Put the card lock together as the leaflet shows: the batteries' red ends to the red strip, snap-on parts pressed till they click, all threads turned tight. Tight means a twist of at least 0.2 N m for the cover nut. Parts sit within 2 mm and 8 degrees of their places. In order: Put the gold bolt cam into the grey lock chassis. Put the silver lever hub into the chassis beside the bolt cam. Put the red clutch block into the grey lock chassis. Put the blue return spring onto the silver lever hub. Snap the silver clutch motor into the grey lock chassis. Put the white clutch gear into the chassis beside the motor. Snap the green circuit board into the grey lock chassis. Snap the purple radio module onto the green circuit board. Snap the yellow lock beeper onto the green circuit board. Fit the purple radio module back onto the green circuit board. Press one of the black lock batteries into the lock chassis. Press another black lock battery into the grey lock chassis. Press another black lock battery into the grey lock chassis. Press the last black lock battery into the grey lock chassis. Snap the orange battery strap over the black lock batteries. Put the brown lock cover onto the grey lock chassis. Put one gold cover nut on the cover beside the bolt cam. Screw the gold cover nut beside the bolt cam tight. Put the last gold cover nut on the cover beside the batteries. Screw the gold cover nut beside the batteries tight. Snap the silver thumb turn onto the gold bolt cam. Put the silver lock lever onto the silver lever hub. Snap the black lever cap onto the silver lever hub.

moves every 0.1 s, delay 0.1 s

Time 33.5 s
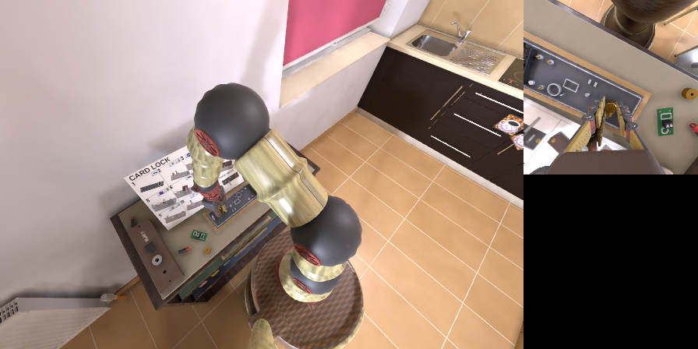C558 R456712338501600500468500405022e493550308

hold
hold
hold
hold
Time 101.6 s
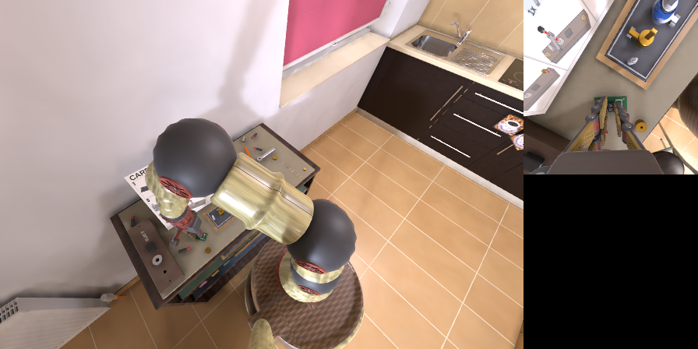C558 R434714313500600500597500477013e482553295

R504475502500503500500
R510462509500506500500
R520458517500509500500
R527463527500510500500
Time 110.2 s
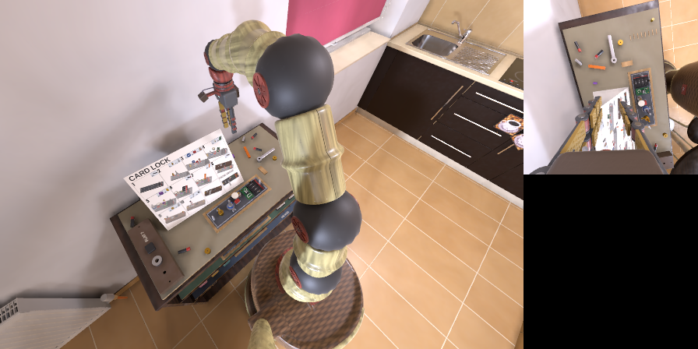C558 R468645408500600499554499416036e514541320

R492547527501503500500
R496556516501503501500
R497558511502503501500
R498559507502504501500
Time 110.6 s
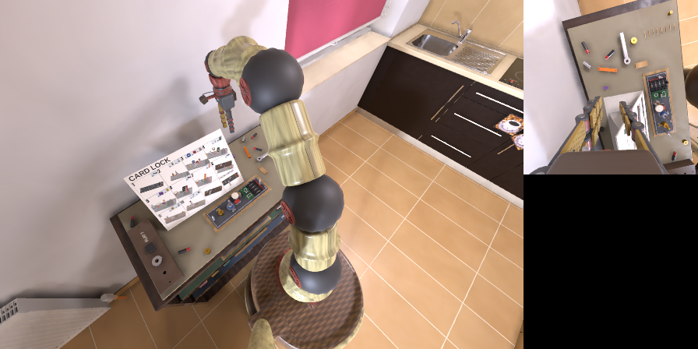C558 R464662420501600498551498414036e508552333

R499560505
R499561503501503500500
R500560502501503500500
R500557501501503501500
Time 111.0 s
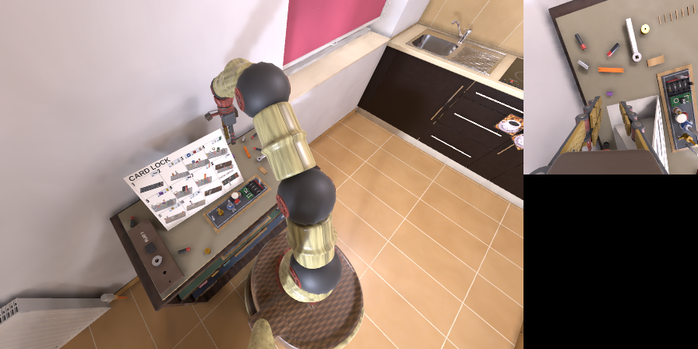C558 R463686423500600499547499412036e504562342

R501550500501503501500
R501538499
R501525498
R501512498
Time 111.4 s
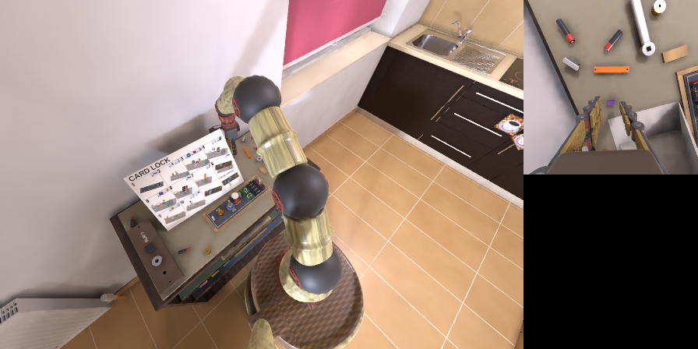C558 R463707423500600500543500410036e501572348

R501504498500501500500
Re497500508
hold
hold
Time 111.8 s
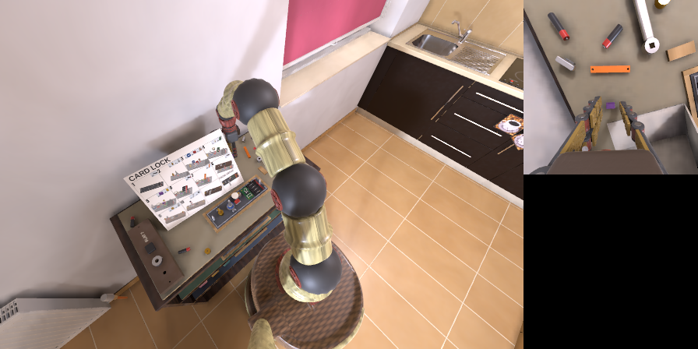C558 R463710423500600500542500409036e500574350

hold
hold
R501498499
R501498499
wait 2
R500502499500500501500
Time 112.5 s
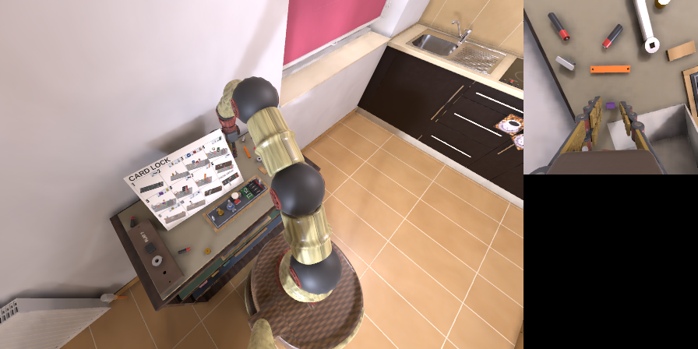C558 R463710423500600500542500409036e500573350

R500505499
R501508499
R501507499501500500500
R501505499
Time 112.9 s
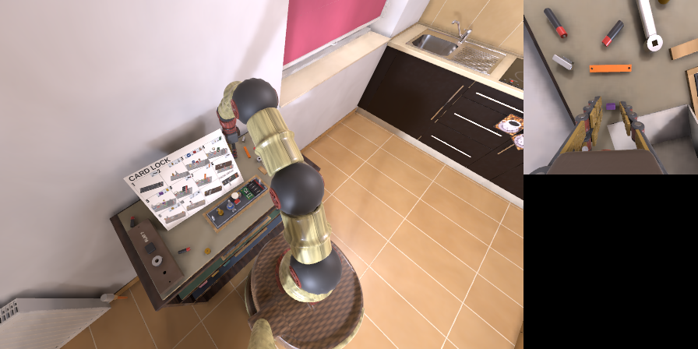C558 R463713423499600500542500409036e500575351

R501503499
R501501499
hold
hold
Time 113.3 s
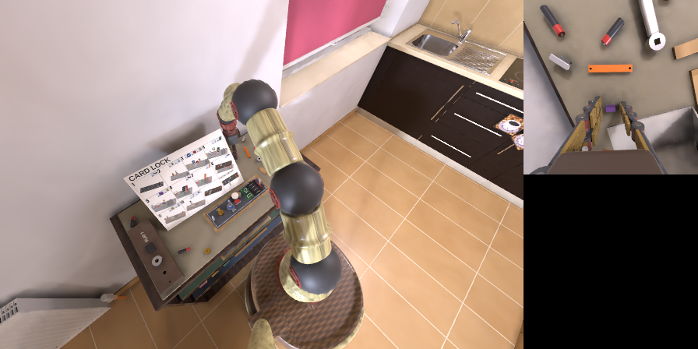C558 R463715423500600500542501409036e499576351

R501498499500500500474
hold
hold
hold
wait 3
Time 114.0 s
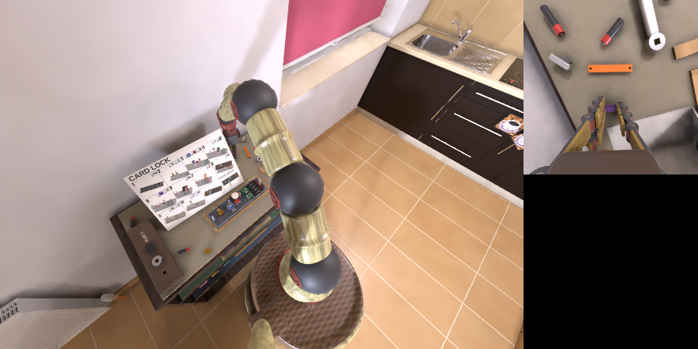C558 R463715423500600500542500409020e499576351

hold
hold
hold
hold
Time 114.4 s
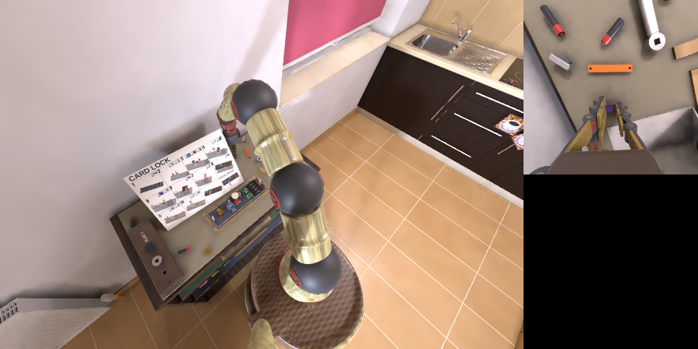C558 R463715423500600500542500409019e499576351

hold
R501487500
R501473499
R501455499
R502446497
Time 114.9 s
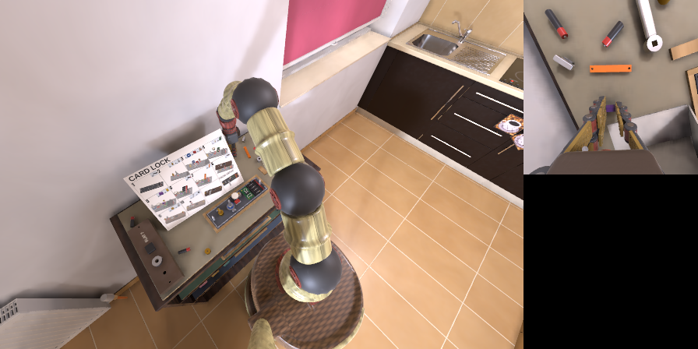C558 R463710423499600501542501409019e500573349

R502440498
R502440497
R502441497
R502440495
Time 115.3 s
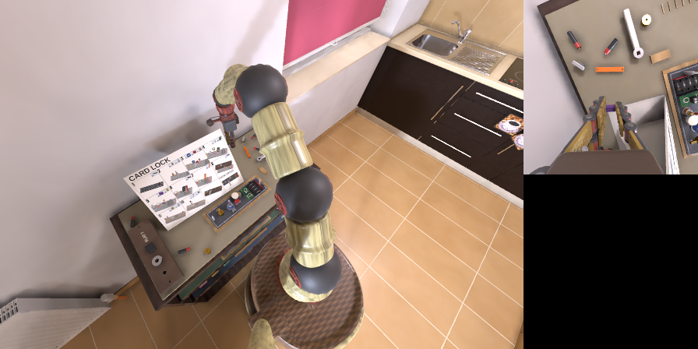C558 R463688422499600501542501409019e504561342

R503440494
R504441492
R505444489499499499500
R506448487499497499500
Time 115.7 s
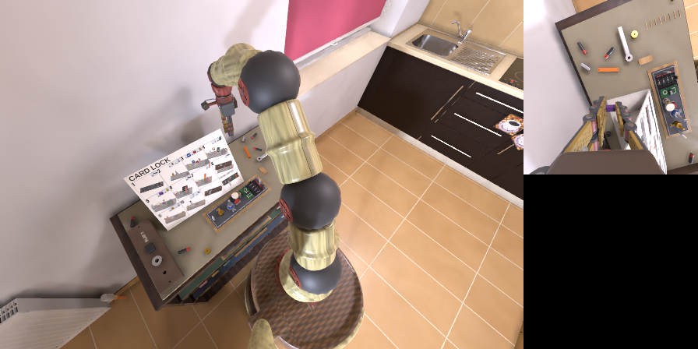C558 R464664420499600501542501409019e508551333

R506454484500491500500
R508461480500484500500
R511472473499481500500
R513483468499480500500
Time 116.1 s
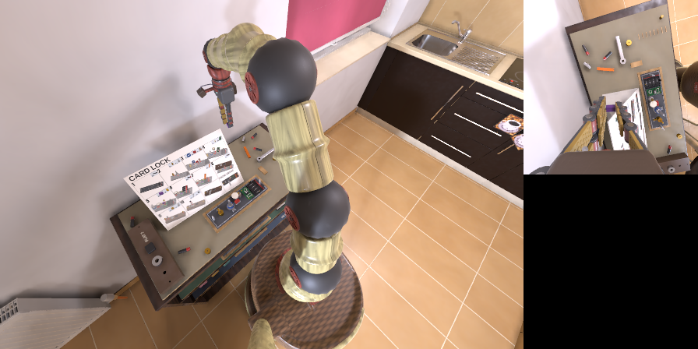C558 R466646414500600501553501415019e512543324

R514495464499480500500
R515503462500480499500
R515506461499480499500
R515506461499480500500
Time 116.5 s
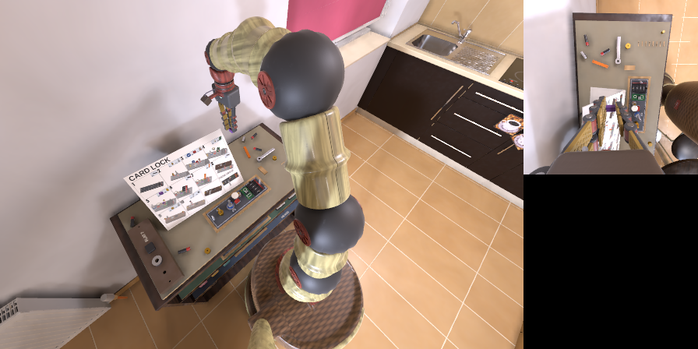C558 R471643401500600501574501433019e517536312

R515506461499480500500
R515506461500480500500
R515507462500480500500
R515508463499480500500
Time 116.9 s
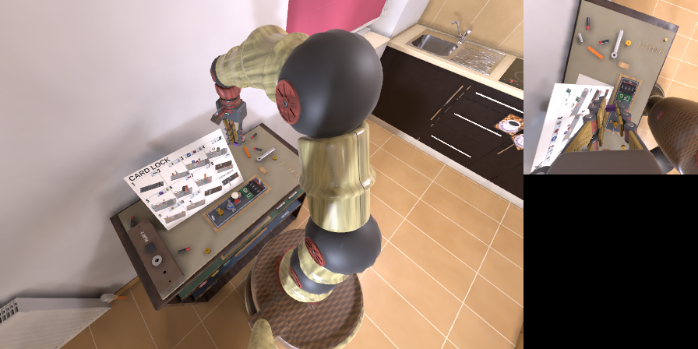C558 R477646385500600501590501457019e522532301

R514515466499480500500
R512523470499481500500
R510530476499481499500
R508534482500480500500
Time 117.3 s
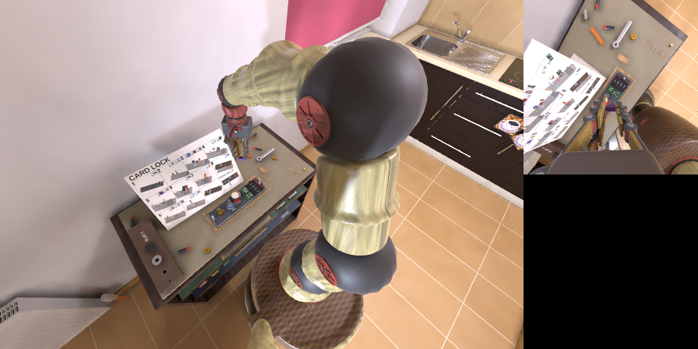C558 R482651373499600501598501481019e526530293

R506537486500480500500
R505538488500480500500
R504538491500480500500
R504539493500480500500
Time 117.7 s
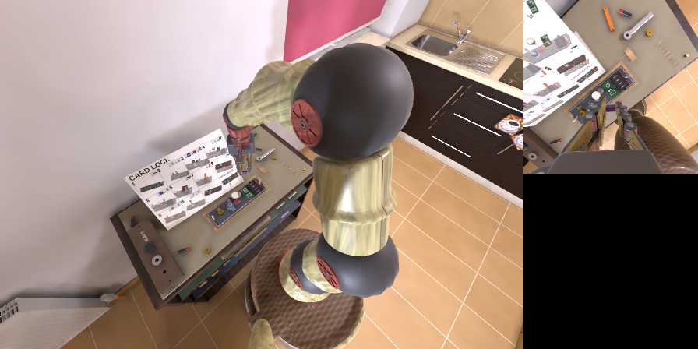C558 R484668366500600500599500512019e525532295

R503539495500480501500
R503539495500480501500
R503540496501480501500
R502540497501481500500
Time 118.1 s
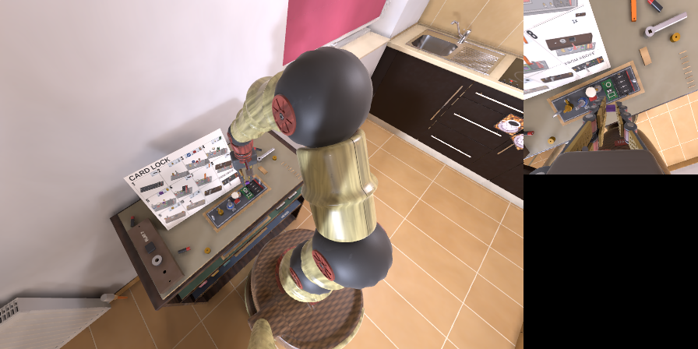C558 R485684363500600499592501539019e520537303

R501539498501481500500
R501537498500482500500
R501529499500487501500
R501519500501493501500
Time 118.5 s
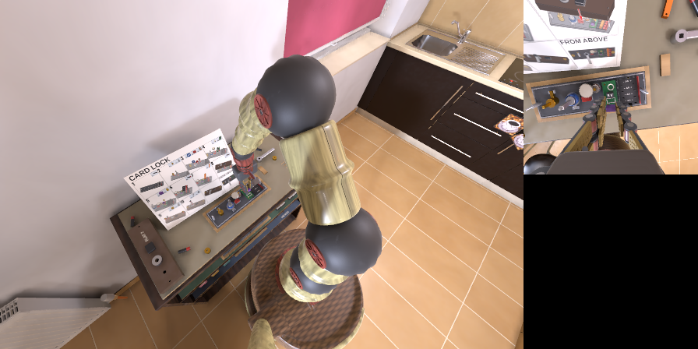C558 R486701362500600499578500562019e514544313

R502509499
R502503499500499500500
hold
R501499500
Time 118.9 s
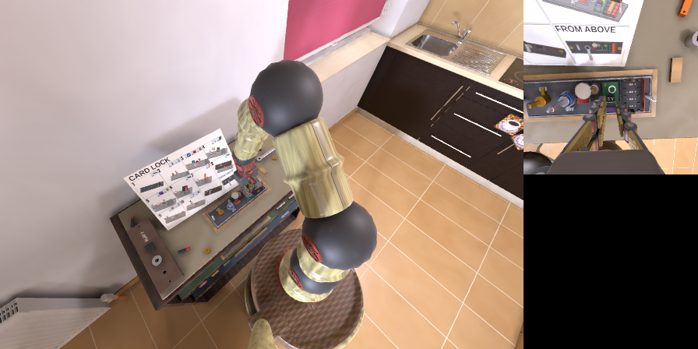C558 R486707362500600500574500567019e513547317

hold
hold
hold
R501501500
R501504500
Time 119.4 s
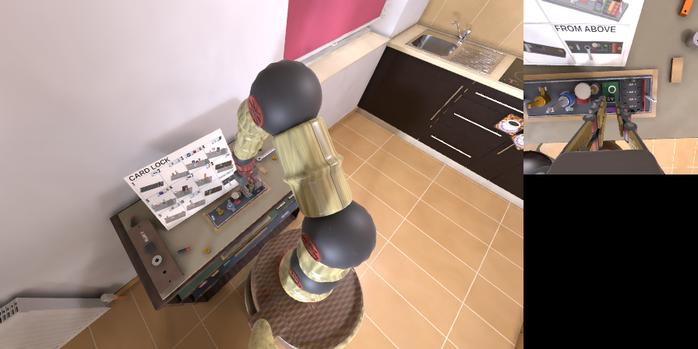C558 R486707362500600500574500567019e513547317

R501504500
R501501500
hold
R502499499
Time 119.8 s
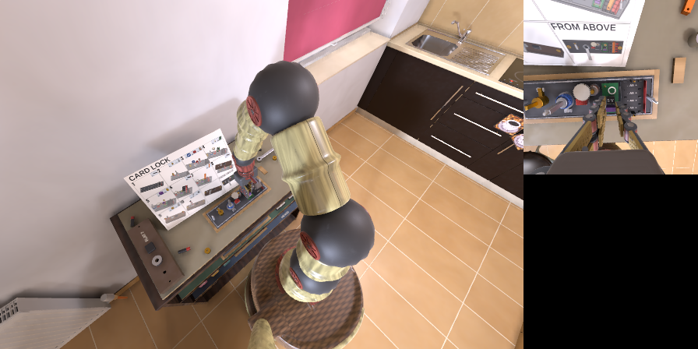C558 R486709362500600500574500567019e512548318

hold
hold
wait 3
R501499499
R501500499
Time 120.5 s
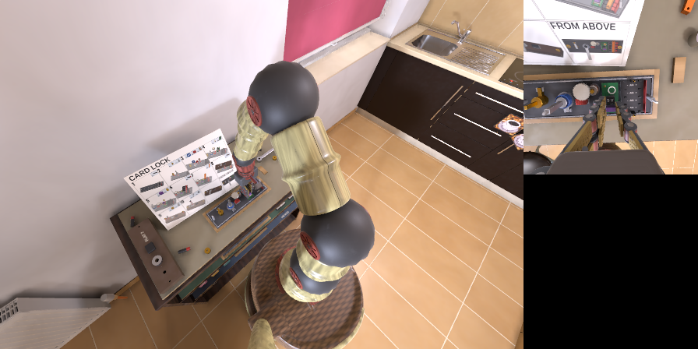C558 R486709362500600500574500567019e512548318

R501501500
R501502500
R501503500
R501502499
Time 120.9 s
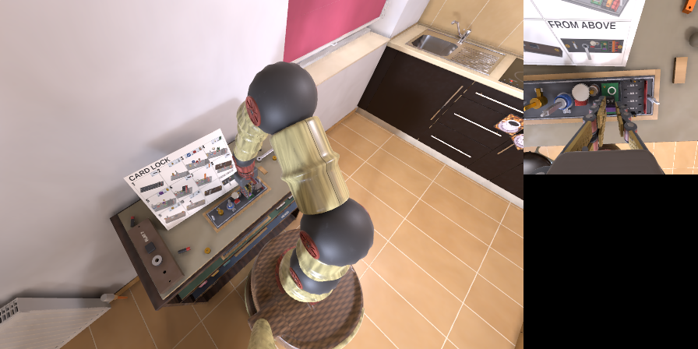C558 R486710362500600500574500567019e511548319

hold
hold
R501505499
R501509499
R501512499
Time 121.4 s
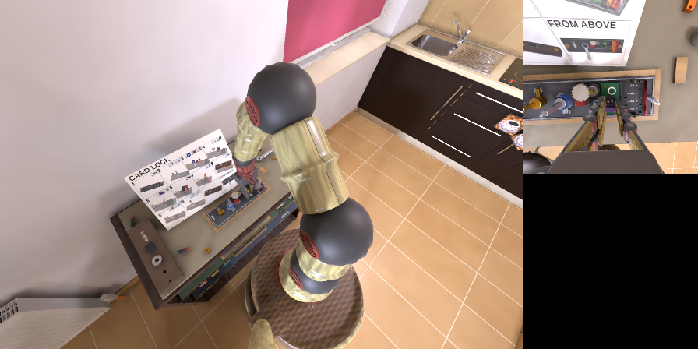C558 R486710363500600500574500567019e511549319

R501515499
hold
hold
hold
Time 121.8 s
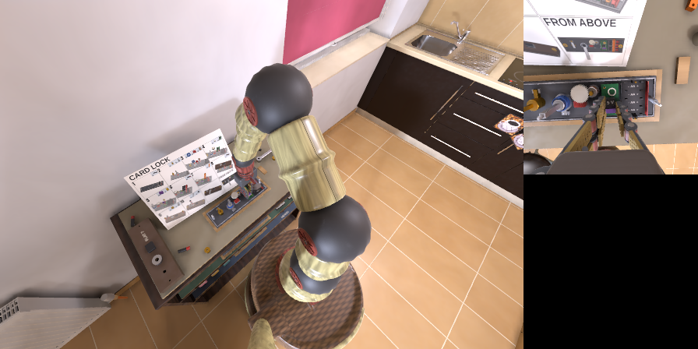C558 R485711364500600499574500567020e510550322

R502512499
R502514499
hold
hold
